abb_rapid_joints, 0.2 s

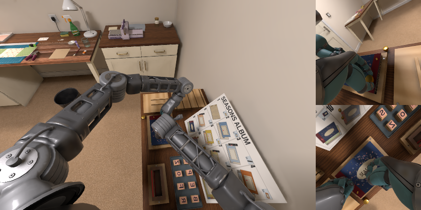R joints 68 -10 -91 80 59 -71 -152, 422 276 73, 37 75 -54, -24 -49 -84, 0, tips 33 78 94, 29 110 121, 5 40 64, -10 37 58. L joints 76 38 -95 65 103 -106 -152, 512 309 33, 0 0 -100, 100 1 0, 17, tips 14 -30 124, 24 -61 125, 6 -63 125, -10 -43 56. Torso joints 436. Base. Head 48 55. Camera 209 54 686, 39 43 -81, 74 -67 0
T_ROB_R: MoveAbsJ [67.8,-9.5,-91.2,79.8,58.9,-70.9,-152.2], vmax, fine, tool0;
T_ROB_R: g_MoveTo 0.0;
T_ROB_R: Set_thumb [32.8,78.2,94.1];
T_ROB_R: Set_index [28.6,110.2,121.3];
T_ROB_R: Set_middle [5.4,40.4,64.3];
T_ROB_R: Set_ring [-10.3,37.5,58.5];
T_ROB_L: MoveAbsJ [75.6,37.9,-94.9,64.7,102.7,-105.5,-152.1], vmax, fine, tool0;
T_ROB_L: g_MoveTo 17.1;
T_ROB_L: Set_thumb [14.0,-29.5,124.0];
T_ROB_L: Set_index [23.8,-60.8,125.1];
T_ROB_L: Set_middle [5.8,-62.5,124.9];
T_ROB_L: Set_ring [-10.0,-42.7,56.0];
Set_torso [436.0];
Set_base [0.0,0.0,0.0];
Set_head [47.6,54.6];

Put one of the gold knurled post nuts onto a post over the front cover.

T_ROB_R: MoveAbsJ [67.4,-9.1,-91.4,80.2,58.6,-70.5,-151.9], vmax, fine, tool0;
T_ROB_R: Set_thumb [32.8,78.1,94.0];
T_ROB_R: Set_index [29.6,123.0,115.2];
T_ROB_R: Set_middle [5.3,40.8,64.0];
T_ROB_R: Set_ring [-9.9,37.5,59.0];
T_ROB_L: MoveAbsJ [75.5,38.1,-94.9,65.0,102.7,-105.4,-151.9], vmax, fine, tool0;
T_ROB_L: g_MoveTo 21.8;
T_ROB_L: Set_thumb [14.0,-27.0,124.0];
T_ROB_L: Set_index [23.8,-64.4,125.1];
T_ROB_L: Set_middle [5.8,-66.1,124.9];
T_ROB_L: Set_ring [-9.9,-42.7,55.9];
Set_base [0.1,0.0,0.0];
